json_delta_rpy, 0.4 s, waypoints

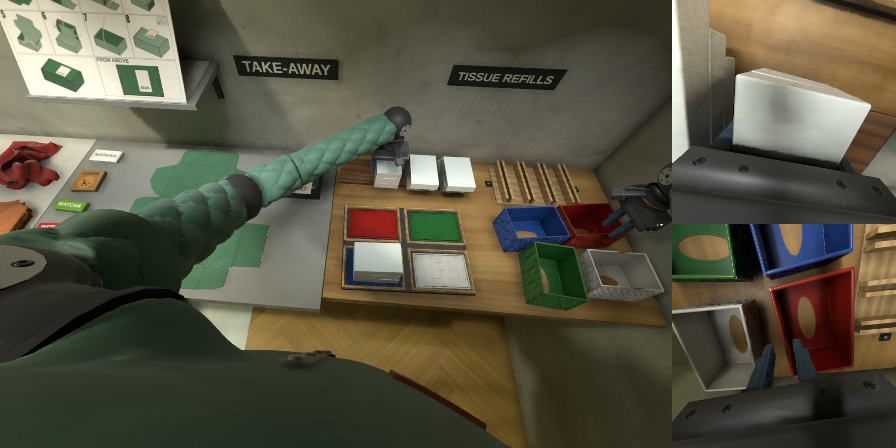R 763 -571 121, 0 0 -100, 94 34 0, 26. L 864 68 32, 1 0 -100, -24 97 0, 81. Base. Camera 132 16 825, 50 16 -85, 30 -95 -1

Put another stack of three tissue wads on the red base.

{"right": {"position": {"x": 0.2, "y": -0.1, "z": -0.2}}, "left": {"position": {"x": -27.7, "y": -1.0, "z": 64.4}, "rotation": {"roll": -0.3, "pitch": -0.1, "yaw": -11.8}, "grip": 0.72}}
